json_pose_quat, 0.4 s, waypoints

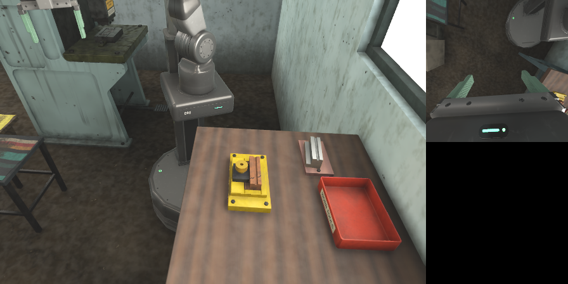R 211 -423 295, 0 0 -100, 0 100 0, 110. Camera 1075 -260 568, -73 24 -65, 31 95 0
{"arm": {"position": [0.211, -0.423, 0.295], "rotation": [0.000, 0.000, -1.000, -0.001], "gripper": 0.110}}

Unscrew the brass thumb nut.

{"arm": {"position": [0.217, -0.421, 0.296], "rotation": [-0.001, 0.000, -1.000, -0.001]}}
